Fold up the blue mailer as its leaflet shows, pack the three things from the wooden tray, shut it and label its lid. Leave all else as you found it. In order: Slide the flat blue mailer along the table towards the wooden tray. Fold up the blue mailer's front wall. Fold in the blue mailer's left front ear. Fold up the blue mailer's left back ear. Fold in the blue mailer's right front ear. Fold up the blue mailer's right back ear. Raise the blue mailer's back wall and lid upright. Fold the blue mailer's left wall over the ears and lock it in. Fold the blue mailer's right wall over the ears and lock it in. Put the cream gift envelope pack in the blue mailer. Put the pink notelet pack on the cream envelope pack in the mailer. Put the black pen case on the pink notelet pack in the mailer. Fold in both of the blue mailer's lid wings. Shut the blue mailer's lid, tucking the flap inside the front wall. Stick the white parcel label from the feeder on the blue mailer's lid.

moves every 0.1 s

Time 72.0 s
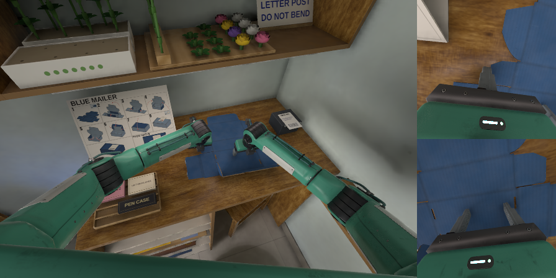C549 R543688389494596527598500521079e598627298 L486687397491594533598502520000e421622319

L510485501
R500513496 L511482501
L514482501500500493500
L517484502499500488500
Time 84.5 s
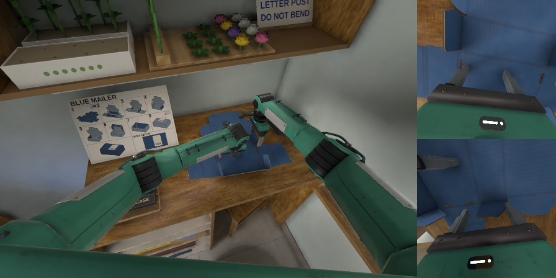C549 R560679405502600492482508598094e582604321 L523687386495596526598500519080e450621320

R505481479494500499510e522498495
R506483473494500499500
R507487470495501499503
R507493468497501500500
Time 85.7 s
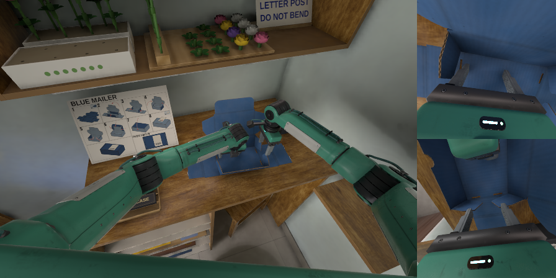C549 R564671385500600499482501598056e609611305 L523688387495596526598500518080e450621321

R497516502
hold
R499514501498500500500
hold
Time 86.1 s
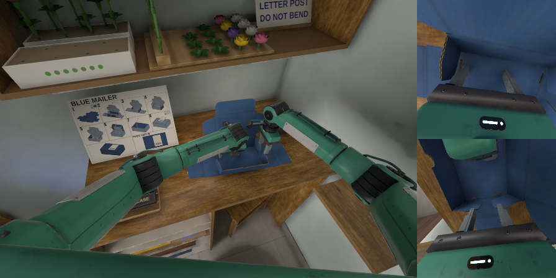C549 R564672386500600499482501598051e609612307 L523688388495596527598500518080e451621322

hold
hold
R499516500493500499487
R499517499489500498472 L499512499
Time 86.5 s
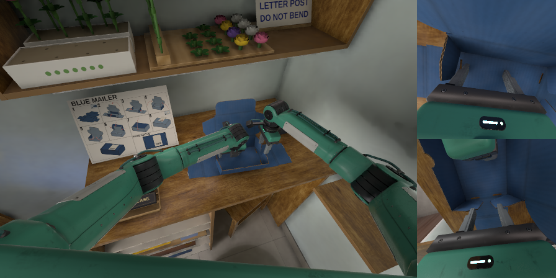C549 R564672386500600499482501598051e608611308 L523688388495596527598500518080e451621322

R499519499487500498500 L500498499
R499513500489500498500 L501479498498500500482e494493506
R499511499493500498500 L498459494497501499500e486488511
L491451490496501499466e479488511
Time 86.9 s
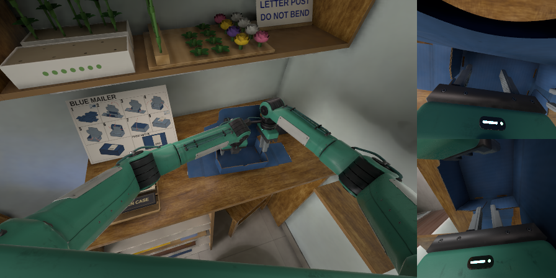C549 R564674384503599483482517597021e601609310 L523681386495597525598501518065e447618323

L478459488493501499500e472493507
L466470486491501499486e465497503
L456485485491501499500e458501498
L451497485491502499486
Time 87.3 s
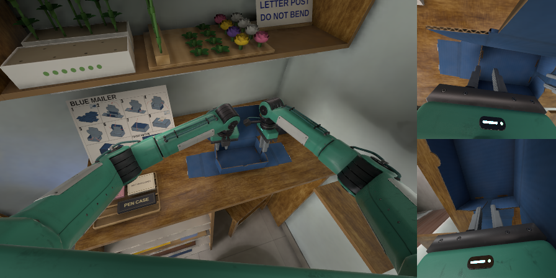C549 R564674385504598482482518597021e601610311 L510665379497599514599500516029e432617324

L449503485490503499500
L449504485490503498491
L450506485491502499500
L450509487492502499495
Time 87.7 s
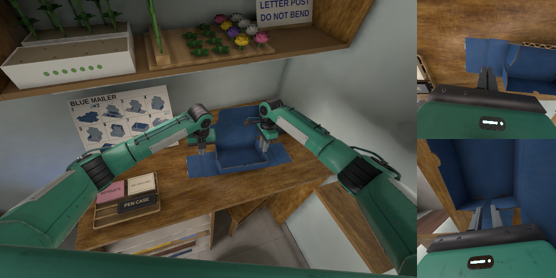C549 R564674385504598482482518597021e601610311 L488667373500600500599500512001e413619319

L455519489494501499500e465502485
L461529492
L473539494
L484544497
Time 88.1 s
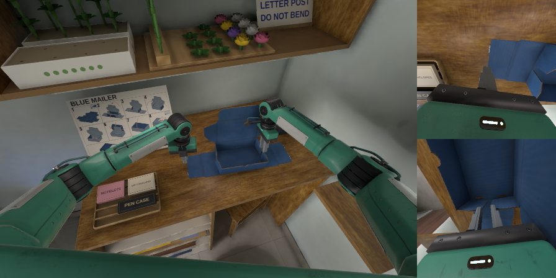C549 R564674385504598482482518597021e601610311 L471679369501600495599500511000e400622312

L493535499
L499521500
L501509500
L501503501
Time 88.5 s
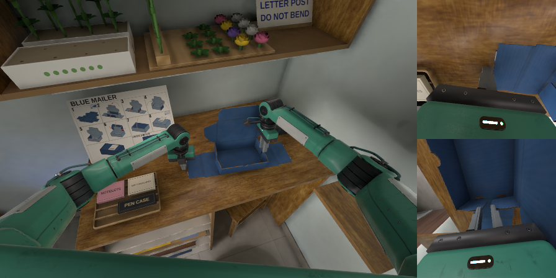C549 R564674385504598482482518597021e601610311 L469689369501600495599500511000e401625309

hold
hold
hold
R499511500503501501500 L501502501
R499511501507501502500 L502502502
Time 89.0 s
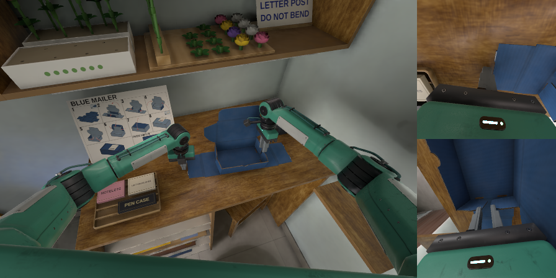C549 R564674385503598483482518597021e602610311 L470689369500600495599500511000e401625310

R499511502509500502500 L503502503
R499511502508500502500 L504502503
L507502503
L509502503
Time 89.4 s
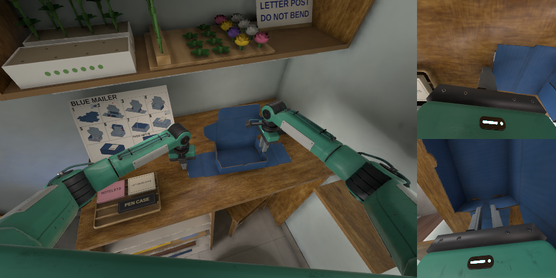C549 R564674386501600494483506598021e606611308 L470689370500600495599500511000e402625311

L508501502502500500500
L505499501505500500500
L505494501511501500500
L505489501516501501500
